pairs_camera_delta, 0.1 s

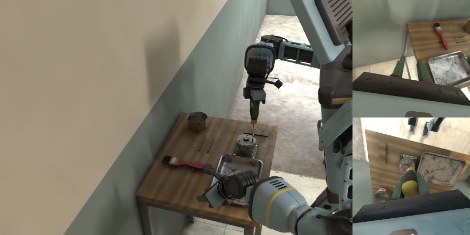R 313 -21 1429, 6 82 58, 11 57 -82, 29. L 92 252 1153, -46 32 83, 69 -46 56, 31. Base. Camera 1053, -7 -82 -57

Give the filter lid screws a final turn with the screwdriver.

R: position x=+0 y=+4 z=+3 rotation rx=+0.2 ry=+2.8 rz=+2.1 grip=-28 | L: position x=+0 y=+0 z=+0 | base forward=+0 left=+0 turn_left=+0.0
